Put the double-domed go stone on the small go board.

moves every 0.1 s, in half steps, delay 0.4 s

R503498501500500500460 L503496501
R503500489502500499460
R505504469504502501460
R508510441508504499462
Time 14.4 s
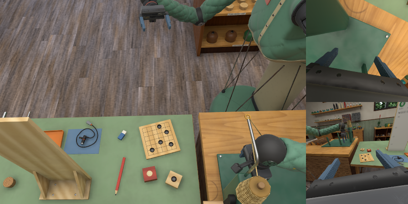C557 R494679469519511402403487480110e562751582 L573717315500600500488500599110e697680300

R509516417512504498500
R511520404515504499500e466494446
R510522400515506499500e466496440
R510520400515506499500e466494440
R510522402515506499500e465492438 L501496504
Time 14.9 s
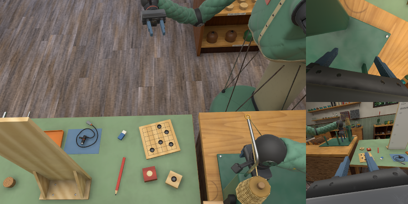C557 R495681459518516403403489481047e560750579 L573717315500600500488500599110e697680300

R511522404515506499500e466490435
R511522404515506499500e470490432
R511522404515506499500e470488428
R512522401515506499500e471486425
R511524404515506499500e473486425
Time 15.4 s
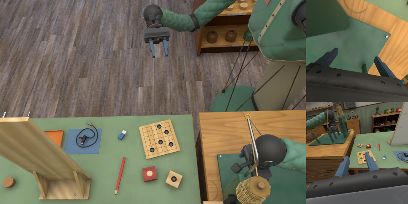C557 R497688431513529405402492484047e551748564 L573717315500600500488500599110e697680300

R511524404515506499500e477484421
R510526406515506499500e478484421
R510524406515506499500e482482418
R511526406515506499500e483480415
R511528404515506499500e487476414
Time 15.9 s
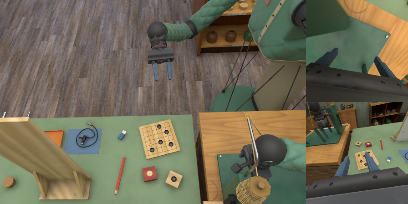C557 R499695403509542409401495488047e543745545 L573718315500600500488500599110e697680300

R511530404515506501500e489476413
R510530406515506499500e491474415
R510532406515506499500e494472411
R510532406515506499500e498470410
R511534410515506499500e501470413
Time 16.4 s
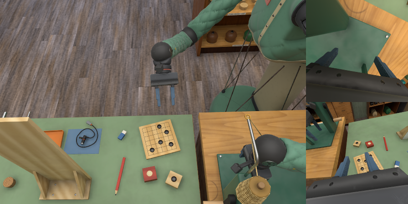C557 R501703376505554416400497492047e539741524 L573717315500600500488500599110e697680300

R510536408515506499500e503468411
R510540413515506499500e499460418
R511542412515506499500e482442430
R510546413515506499500e466424435
R507550418513506500500e477428430
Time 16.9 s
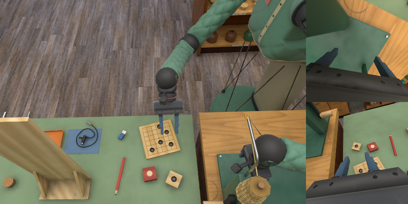C557 R504713350502565424400499497047e538733502 L573717315500600500488500599110e697680300

R508548426513504500500e492436429
R509546438511504501500e495440434
R505538456508504499500e495450447
R501530472506502500500e495456459
R501518485504502499500e493462471
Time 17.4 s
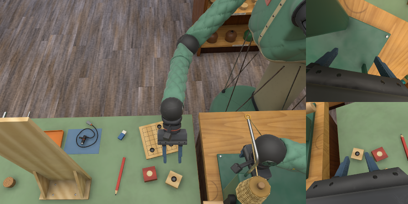C557 R506727326499575434400500502047e533719484 L573717315500600500488500599110e697680300

R502506493e494470481
R502500499500500500500e498482486
hold
hold
hold
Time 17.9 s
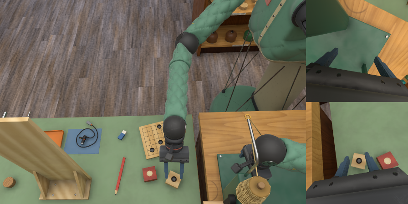C557 R507736316498579439400500504047e530706474 L573717315500600500488500599110e697680300

hold
hold
R502492506
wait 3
R503512503500500500487
R503528503
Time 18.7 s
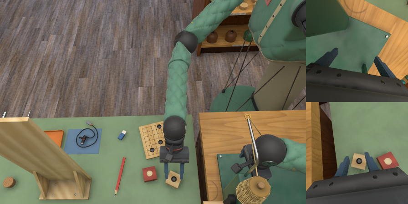C557 R507736316498579439400500504047e529704474 L573717315500600500488500599110e697680300

R503534503
R503532503
R503528503
R501522504
R501514502
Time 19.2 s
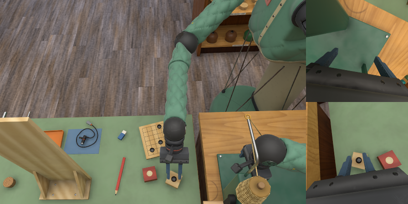C557 R507741316498579439400500504034e529706474 L573717315500600500488500599110e697680300

R503506501
R503500501
hold
hold
hold
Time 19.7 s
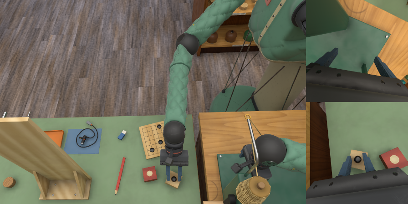C557 R507748316498579439400500504034e531709475 L573717315500600500488500599110e697680300

R503498503
hold
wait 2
R501498502
R501500502
hold
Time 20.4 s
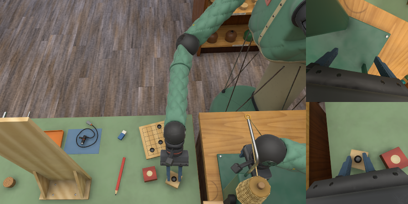C557 R507748316498579439400500504034e531709475 L573717315500600500488500599110e697680300

hold
R503496501
hold
hold
R501494504500500500485
hold
hold
R503496501
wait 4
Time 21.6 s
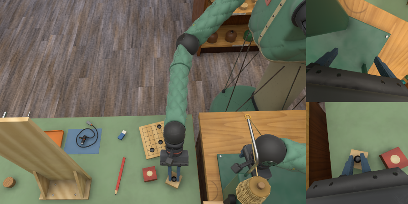C557 R507748316498579439400500504021e531709475 L573717315500600500488500599110e697680300

R500482506
R498466513501502502500
R489454531
R483452550500504500500
R471458573
R467464586500504500500e472508564
R463474594502504499500e476512569
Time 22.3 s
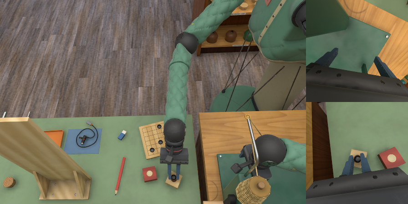C557 R506744318497579439400500505021e530708476 L573717315500600500488500599110e697680300

R463486594502504499500
R463496594502504499500
R461502595502504499500
R462510596500504500500
R464520591500504500500
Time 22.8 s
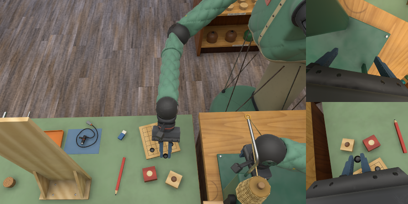C557 R498735339494580440400499509021e521709494 L573717315500600500488500599110e697680300

R472528574502504499500
R481528550
R488526529500502500500
R496520514500502500500
hold
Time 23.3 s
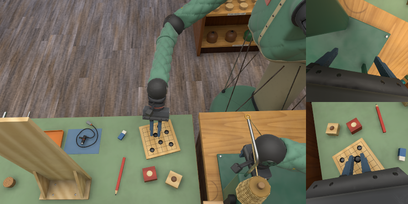C557 R487738364492580441401499513021e517713518 L573717315500600500488500599110e697680300

R501500502
hold
hold
hold
R503496501
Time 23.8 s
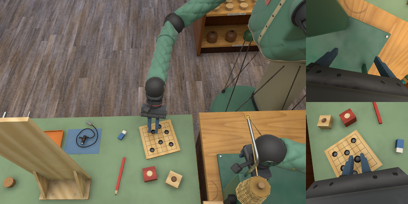C557 R485744369491581441401499514021e517715524 L573717315500600500488500599110e697680300

hold
R504496501
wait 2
R501496502
hold
R501502502
R500516500
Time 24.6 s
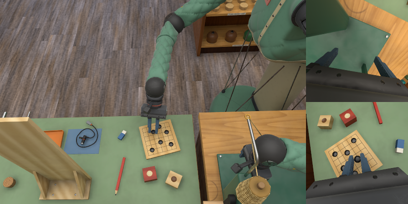C557 R485744369491581441401500514021e517715524 L573717315500600500488500599110e697680300

R499524498
R500520500
R501514502
R501508502500500500500
R503504501
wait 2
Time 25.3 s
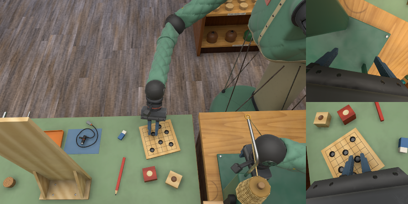C557 R485749369491581441401500514021e518717524 L573717315500600500488500599110e697680300

hold
hold
hold
R499498503
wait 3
R501498502500500500515
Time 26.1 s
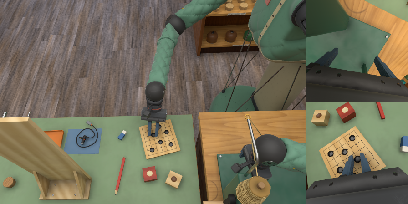C557 R485751369491581441401500514021e519718524 L573717315500600500488500599110e697680300

hold
hold
hold
hold
hold
hold
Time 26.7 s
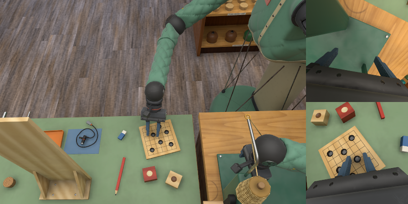C557 R484751369492581442401500514036e519718524 L573717315500600500488500599110e697680300

R501476504
R502454508
R504430520
R506416532e483476514
R508414544e485478524
R509418554
R510438549
R507454542
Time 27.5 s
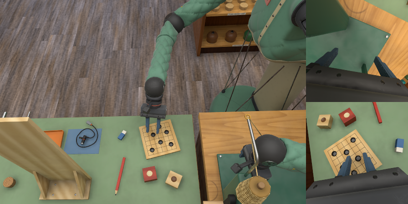C557 R485742371491581441401500514036e517714525 L573717315500600500488500599110e697680300

R506474525
hold
hold
hold
hold
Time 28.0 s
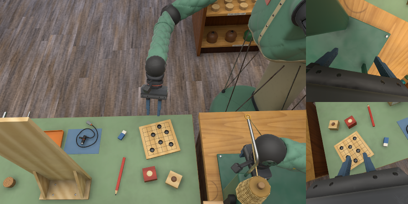C557 R487724383491581441401500514036e513709536 L573717315500600500488500599110e697680300

hold
hold
R501496502
hold
hold
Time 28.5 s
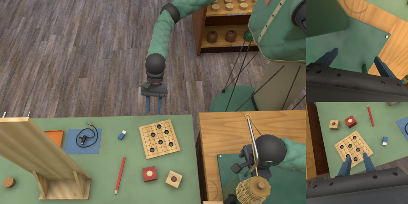C557 R487723384491581442401500514036e513709537 L573717315500600500488500599110e697680300

hold
hold
hold
hold
hold
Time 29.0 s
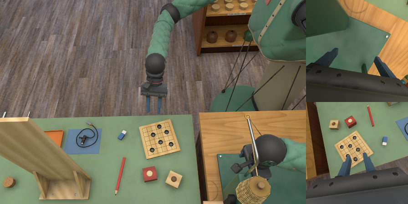C557 R487723384492581442401500514036e513709537 L573717315500600500488500599110e697680300

done
